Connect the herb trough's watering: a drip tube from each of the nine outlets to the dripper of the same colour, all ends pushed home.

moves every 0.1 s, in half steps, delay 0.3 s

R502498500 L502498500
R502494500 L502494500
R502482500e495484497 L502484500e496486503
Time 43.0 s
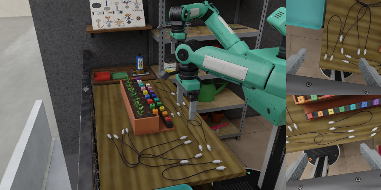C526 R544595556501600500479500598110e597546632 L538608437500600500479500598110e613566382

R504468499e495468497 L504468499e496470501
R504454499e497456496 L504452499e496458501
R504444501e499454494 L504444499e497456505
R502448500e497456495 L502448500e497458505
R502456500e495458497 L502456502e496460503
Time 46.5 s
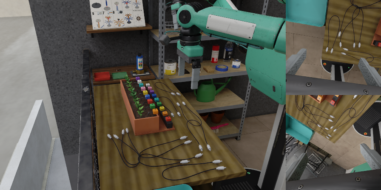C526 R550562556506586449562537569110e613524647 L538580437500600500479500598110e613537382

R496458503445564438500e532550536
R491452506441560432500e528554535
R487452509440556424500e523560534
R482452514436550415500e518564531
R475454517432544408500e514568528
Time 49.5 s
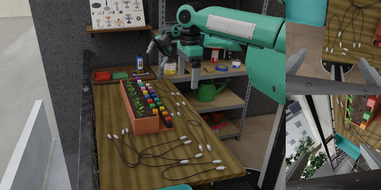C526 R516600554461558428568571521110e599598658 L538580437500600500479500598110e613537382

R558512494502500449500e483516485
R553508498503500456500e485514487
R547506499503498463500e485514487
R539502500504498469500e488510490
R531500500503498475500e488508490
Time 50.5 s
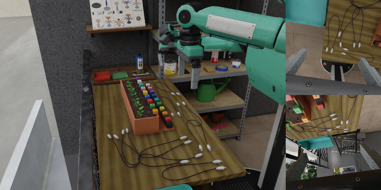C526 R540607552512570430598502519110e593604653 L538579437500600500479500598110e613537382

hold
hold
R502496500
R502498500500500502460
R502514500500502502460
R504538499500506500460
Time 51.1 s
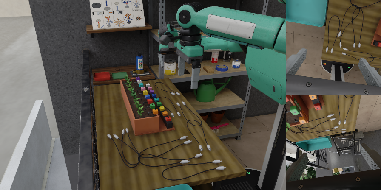C526 R540607552514570430598499520110e593604652 L538580437500600500479500598110e613537382

R504570497500510500474
R502596498500514500500 L504498499
R502610498500516500500
R502614500500516500500
R502614500500516502500
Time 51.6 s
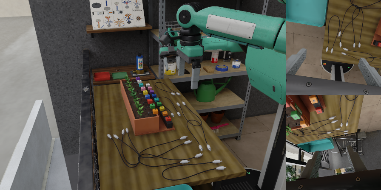C526 R540615552511571430599500516054e596605654 L538580437500600500479500598110e613537382

R502614498500518502500
R504612497500518500500
R504612497500516500500
R504602499500514502500
R502588500500512502500
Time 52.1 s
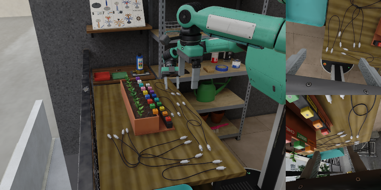C526 R540645552501570429600500501054e605610658 L538580437500600500479500598110e614537382

R502564500500510500500
R504538497500506500500
R504518499
hold
hold
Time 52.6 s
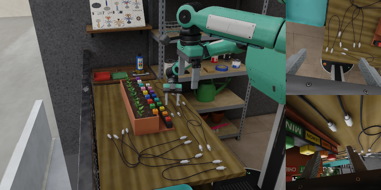C526 R540670552492570429599500489054e609617657 L538580437500600500479500598110e613537382

hold
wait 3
R504496497
hold
R502496500
hold
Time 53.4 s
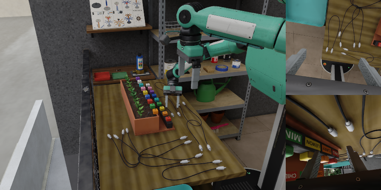C526 R541673552491570429599500488054e610618656 L538580437500600500479500598110e613537382

R502498500500500500475
R505518497
R509544494502498500500
R509552496
R504544497
R502528500
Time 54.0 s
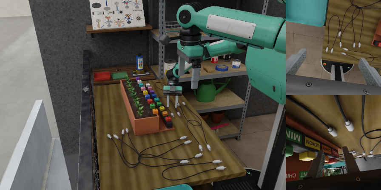C526 R541674552491570429599500488029e610618656 L538580437500600500479500598110e613537382

R502516500
R502506500
hold
hold
R502496500500500500471
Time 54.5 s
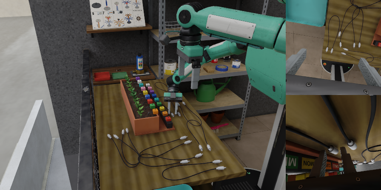C526 R542684551492571430599500489029e610623654 L538580437500600500479500598110e613537382

hold
R502498500
hold
hold
hold
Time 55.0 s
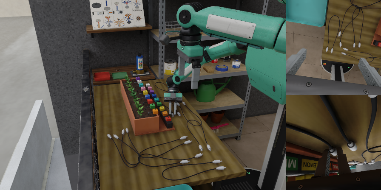C526 R542684551492571430599500489013e610623654 L538580437500600500479500598110e613537382

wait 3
R502500500
hold
hold
R502494502512492508500
R503488504523484514500
R501474506528480519500
R499462506528478519500
R499456506528478519500
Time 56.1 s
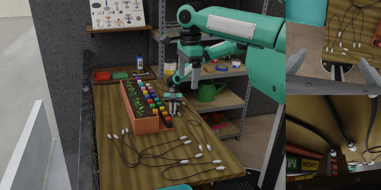C526 R542684551492572431600502491013e610623654 L538580437500600500479500598110e613537382

R499456506528478519500
R499456506530478518500
R499456506530478518500
R499456506528478519500
R498456509528480519500e471486489
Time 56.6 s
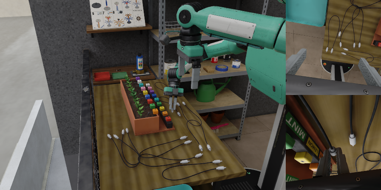C526 R541675553490586450597519513013e604619653 L538580437500600500479500598110e613537382

R494456511528480519500
R491456516528478519500
R488462521530478518500
R481466526530478518500
R476474533528478519500
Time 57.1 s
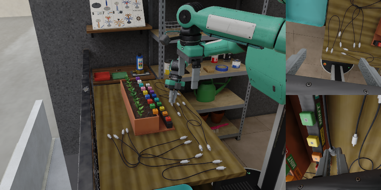C526 R540664555482594471588528537013e597615651 L538580437500600500479500598110e613537382

R475482538528478519500
R473490540528480519500
R471494538528480519500
R469496539530478518500
R469496539530478518500
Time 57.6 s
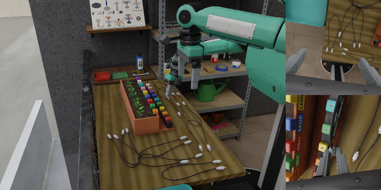C526 R534657563470595491573529562013e594611650 L538580437500600500479500598110e613537382

R471500538528478519500
R471504538529478521500
R474510534529478521500
R479516527528480519500
R485520517528480519500
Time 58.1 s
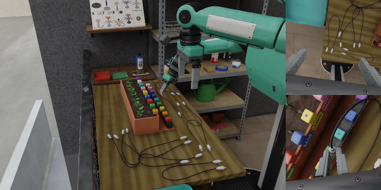C526 R526656573454589508555521581013e594609652 L538580437500600500479500598110e613537382

R492520510528480519500
R496512503524482516500
R498506500516486511500e498502498
hold
hold
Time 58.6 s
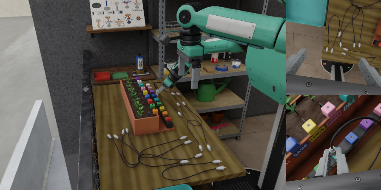C526 R520661580437576519535506593013e596610652 L538580437500600500479500598110e614537382

R504498499500500500500
hold
hold
R502498500
hold
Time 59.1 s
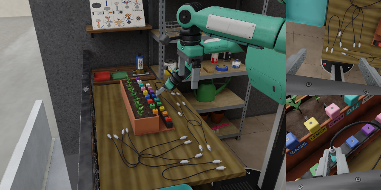C526 R520662580432571520529500596013e596610652 L538580437500600500479500598110e613537382

hold
hold
hold
hold
R500506500
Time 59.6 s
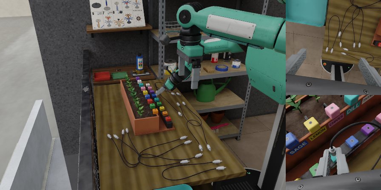C526 R520662580433571520529500596013e596610652 L538580437500600500479500598110e613537382

R498512500
R498514500
R500510500
R502512500
R502514500
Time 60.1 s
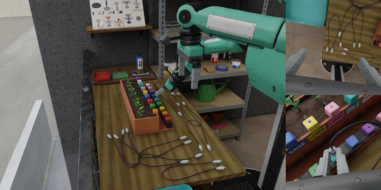C526 R520664580433571520529500596013e596611652 L538580437500600500479500598110e613537382

R502516500
R502524502
R503532504
R503542504
R503542504
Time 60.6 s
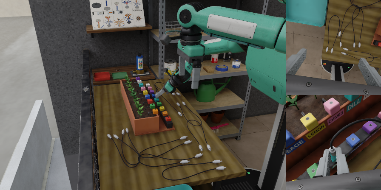C526 R520667580432570520529501596013e596612652 L539579437500600500479500598110e613537382

R503532504
R501514504
R500498502
R500494502
R500494502500500498500
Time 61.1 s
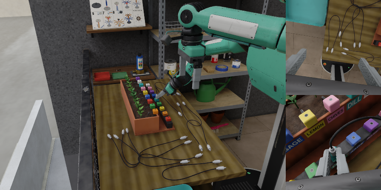C526 R520668580429568521529501596013e597614651 L539579437500600500479500598110e613537382

hold
hold
R500494502500500502517
R500496502
hold
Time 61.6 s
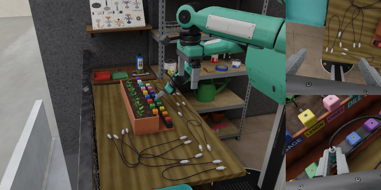C526 R519668580433571520529500596013e597613652 L538580437500600500479500598110e613537382

hold
hold
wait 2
R509494496492506491510
R515490495484512483500e492488500
R521482494479514478500
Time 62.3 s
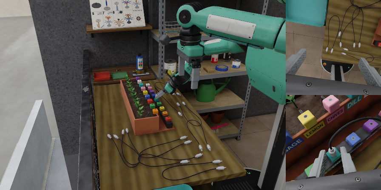C526 R519668580432571520529500596030e597613652 L538580437500600500479500598110e613537382

R527478491477516476500
R532478485474516475500
R535484481474516473500
R538490478474516473500
R538496474474516475500
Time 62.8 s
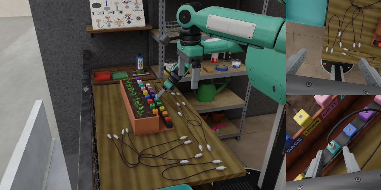C526 R524665579447584515541510591040e596610653 L538580437500600500479500598110e613537382

R539502472474516475500
R539506472474516473500
R537506470474518473500
R535506471474518473500
R534508469474516475500
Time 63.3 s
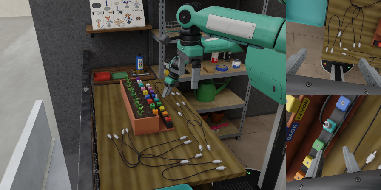C526 R533664573470595500557518580040e597608653 L538580437500600500479500598110e613537382

R537508470474516475500
R536508468474516475500
R535508471474516473500
R534510469474516473500e504504501
R533510469474516475500
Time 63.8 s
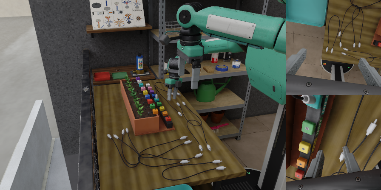C526 R542666565492598480573519566040e598610653 L538580437500600500479500598110e613537382

R531512471474516475500
R528518476474516475500
R520522480474516475500
R515524485474516475500
R510522488474516475500
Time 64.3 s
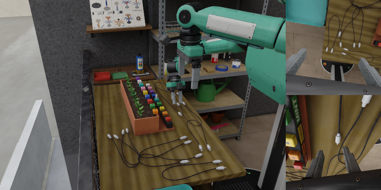C526 R550669557511590458586513550040e600611654 L538580437500600500479500598110e613537382

R507516493474516475500
R505510495482512479500
R504504497487508488500
R504502497495504495500
hold
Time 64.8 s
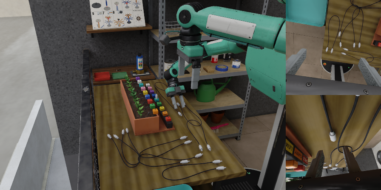C526 R553675554522574436594502535040e604615655 L538580437500600500479500598110e613537382

hold
hold
R504512499500498502486
R506526501
R504534501
R502532500
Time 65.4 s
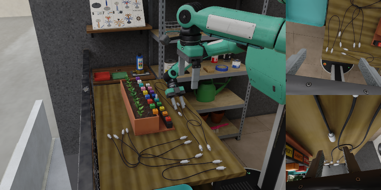C526 R553676554523571433595499532040e605616655 L538580437500600500479500598110e613537382

R502524498
R502514500
hold
hold
R502500500500500500474
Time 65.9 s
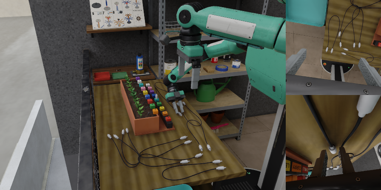C526 R554684554523571434594500533026e605620653 L538580437500600500479500598110e613537382

hold
hold
hold
hold
hold
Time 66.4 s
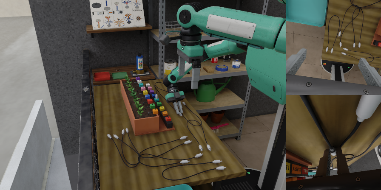C526 R554684554524571433594500533012e605620653 L538580437500600500479500598110e613537382

R500484502508496509500
R499464504516490517500
R497434507521486524500
R495412507524484526500
R495400507526482525500
R496398509526482525500
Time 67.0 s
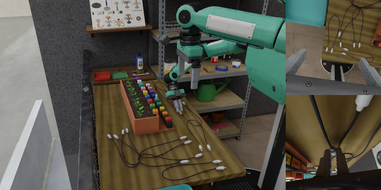C526 R553680555521577440592505538012e604618654 L538580437500600500479500598110e613537382

R494398509526484525500
R492396510526484525500
R488398513526484525500
R480402520526482527500
R459428539526484525500
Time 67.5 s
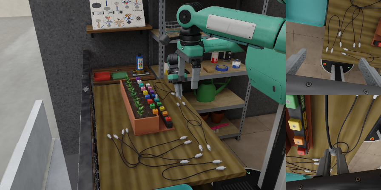C526 R551654557508592461583515553012e600608656 L538580437500600500479500598110e613537382

R436452556526484525500
R422476569526484525500e492480500
R419490572526484527500
R417496574526484527500
R417498572526482527500
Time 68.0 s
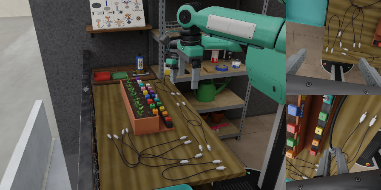C526 R540635567489598483569519569012e594602654 L538580437500600500479500598110e613537382

R415498572526482527500
R415498572526484527500
R417498574526484527500
R417502572526484527500
R423520564526484527500
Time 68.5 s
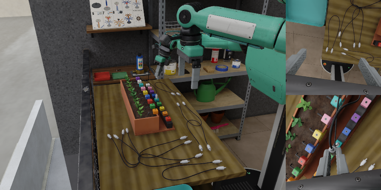C526 R517634586468595502553516583012e595598655 L538580437500600500479500598110e614537382

R435540554526484527500
R456550535526482529500
R477550519524482528500
R491538506518486521500
R496526503511492514500
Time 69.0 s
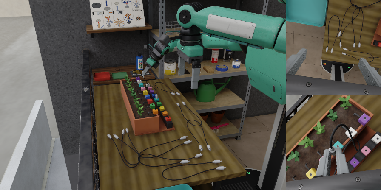C526 R497640603445582517538507592012e597599656 L538580437500600500479500598110e614537382

R500512500506496507500
hold
hold
hold
hold
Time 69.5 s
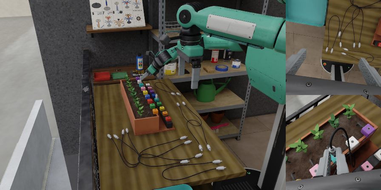C526 R495647605433571520529500596012e600601657 L538580437500600500479500598110e614537382

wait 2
R504504497
R504510497e493502495
R504512497e493500495
R502510498
R502512498
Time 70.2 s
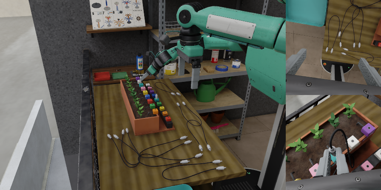C526 R495648605433571520529500596012e600601657 L538580437500600500479500598110e613537382

R504514499
R504514499
R504522499
R502536500
R502548500
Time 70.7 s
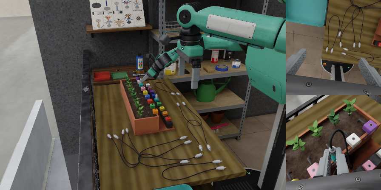C526 R495651605432571520529500596012e600601657 L538579437500600500479500598110e613537382

R502546502
R502538502
R502518500
R502496500
R502492500
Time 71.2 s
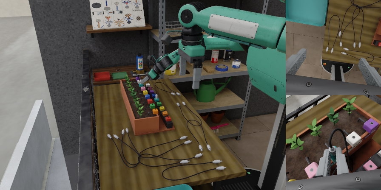C526 R495654605430568521529500596012e600603657 L539579437500600500479500598110e613537382

hold
R504492499
hold
R504492497500500502518
R504494497
